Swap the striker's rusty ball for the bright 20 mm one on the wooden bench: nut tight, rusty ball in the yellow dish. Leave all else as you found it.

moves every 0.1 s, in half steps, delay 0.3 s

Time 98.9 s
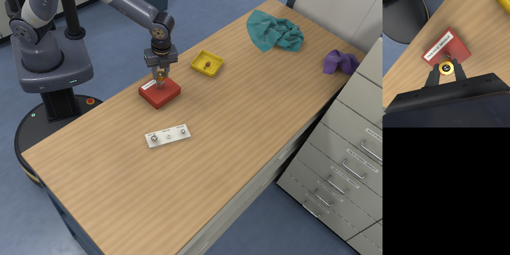C556 R493737465499600499594501534033e423636484

R499500499501608499500
R499500499501610499500
R499500499501610499500
R499500499501610499500
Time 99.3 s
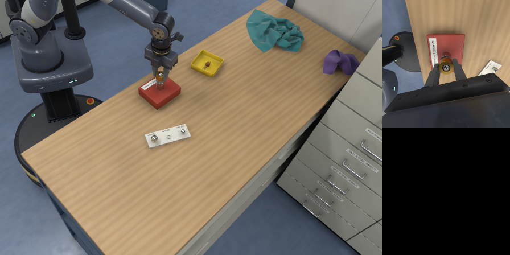C556 R493737465499600500583500444033e423636484

R497500497503602500500
R497498497501564501500
hold
hold
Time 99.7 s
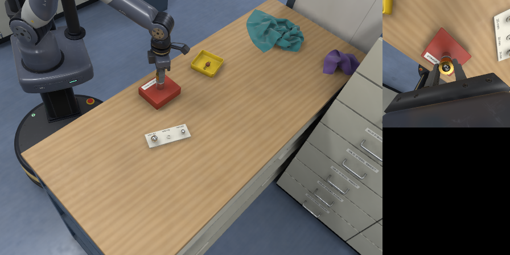C556 R493737465500600500514500401033e423636484

R499498499500500500500
hold
hold
R499498499500498500510
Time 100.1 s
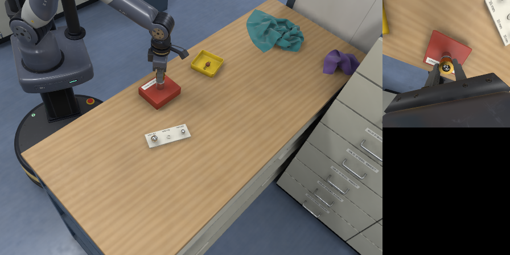C556 R493737465500600500496500400033e423636484

R499498499500498500509
hold
R497500500
R497500500500494500500
R497498500500460500500
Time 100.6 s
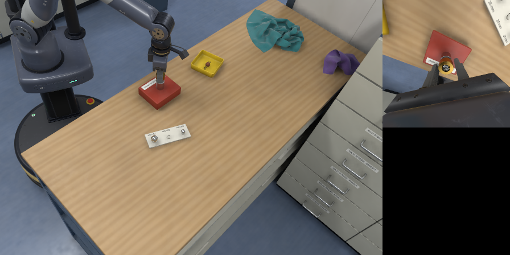C556 R493737465500600500496500400040e423636484

R497498500499426499500
R499498501499410499500
R499498501500408500500
R497500500500406500500
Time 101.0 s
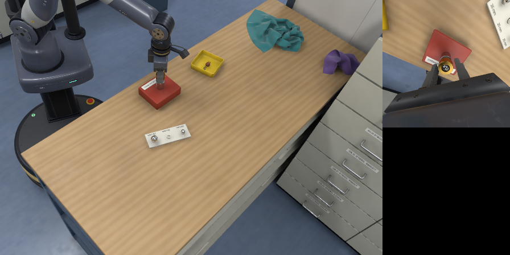C556 R493737465499600500508500400042e423636483

R497500500499408499500
R497498500499410499500
R497498500499408499500
R499498499500408500500
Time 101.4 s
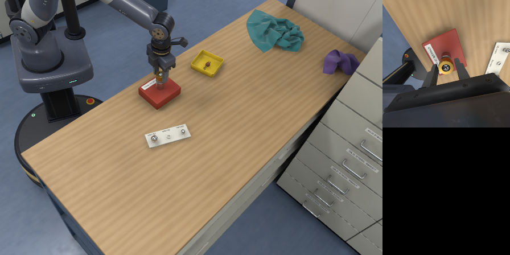C556 R493737465500600500564500423042e423636484

R499498499499414501500
R497500500499448499500
hold
R497498500500498500500
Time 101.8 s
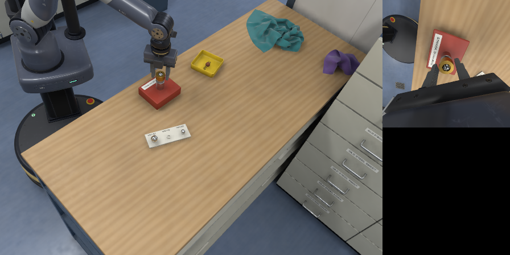C556 R493737465500600500600500492042e423636484

R500498500500500500480
hold
hold
hold
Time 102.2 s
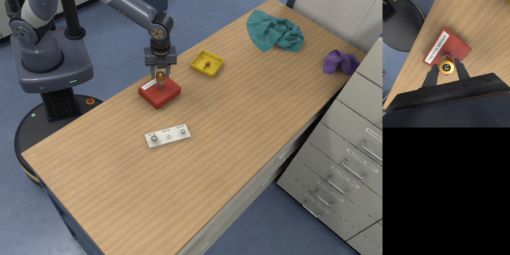C556 R493737465500600500599500515042e422636484

hold
hold
R497500500501546501500
R497500500501594501500
R497500500501608501500
